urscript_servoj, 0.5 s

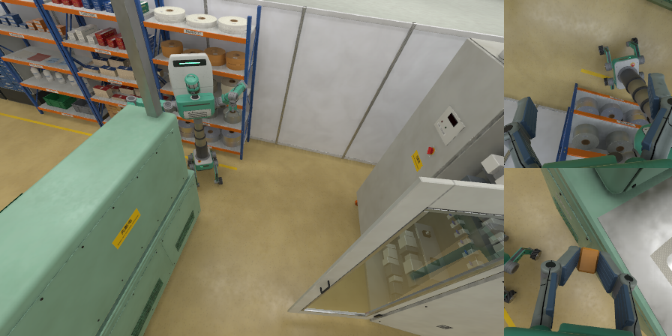R joints 66 109 113 123 -82 -53 -4, 383 -550 156, 50 17 -85, 32 -95 -1, 21. L joints 151 33 48 81 -43 -98 33, 483 301 441, 0 0 -100, 0 -100 0, 116. Torso joints 367. Base. Camera 2254 -127 1713, -63 24 -74, 28 96 8
servoj([1.1438, 1.9090, 1.9679, 2.1542, -1.4228, -0.9283, -0.0690]) # right
rq_move(209) # right
servoj([2.6438, 0.5716, 0.8295, 1.4195, -0.7446, -1.7078, 0.5679]) # left
rq_move(0) # left
set_torso([0.367])
set_base([0.000, 0.000, 0.0000])

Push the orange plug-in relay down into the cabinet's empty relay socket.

servoj([1.1440, 1.9099, 1.9677, 2.1541, -1.4223, -0.9280, -0.0694]) # right
rq_move(254) # right
set_base([0.079, 0.131, -0.0144])
